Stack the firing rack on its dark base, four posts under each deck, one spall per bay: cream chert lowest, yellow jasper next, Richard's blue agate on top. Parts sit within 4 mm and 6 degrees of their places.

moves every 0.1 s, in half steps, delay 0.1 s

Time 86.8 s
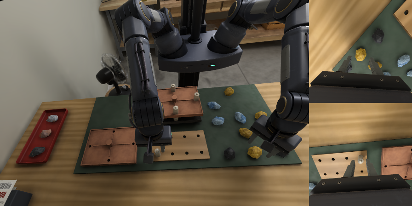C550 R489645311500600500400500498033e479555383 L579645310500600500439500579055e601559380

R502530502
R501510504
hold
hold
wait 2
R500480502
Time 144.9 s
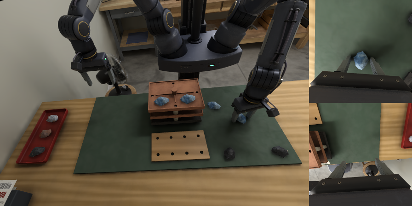C550 R434612373500600500400500498090e462518438 L579656348500600500403500477060e601537394

hold
hold
hold
L502498502498500500460
L502498502498500500490
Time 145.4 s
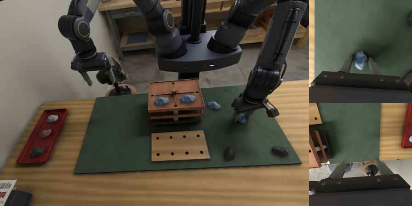C550 R434612373500600500400500498090e462518438 L579656348500600500403500477046e601537394

L502498502500500500490
L502498502500500500490
hold
hold
L502482502
L499460504
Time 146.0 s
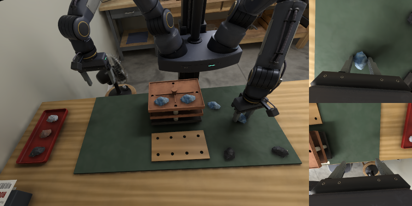C550 R434612373500600500400500498090e462518438 L579656348500600500403500477045e601537394

L486438508
L473424513502502500500
L455418522502516500500
L442424528500532500500
L431434534500550500500
